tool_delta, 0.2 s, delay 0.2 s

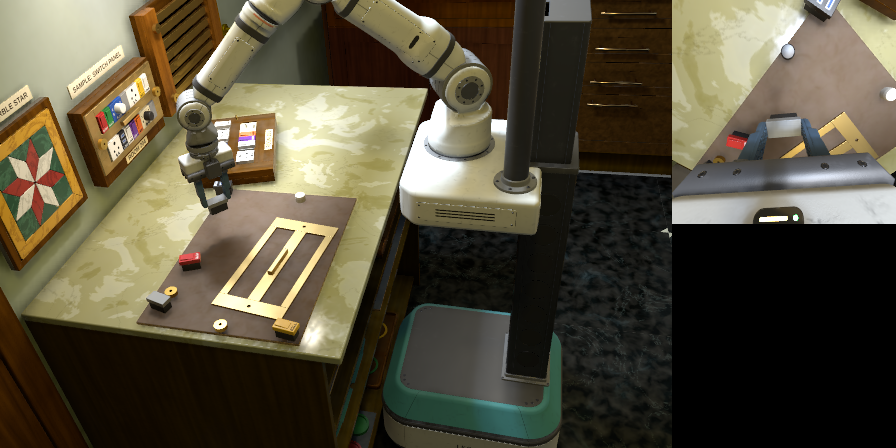R -355 825 1224, -1 100 0, 86 0 51, 46. Base. Camera 940, -6 60 80, 100 9 0

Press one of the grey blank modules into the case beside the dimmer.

R612571500499500515490 B500500500
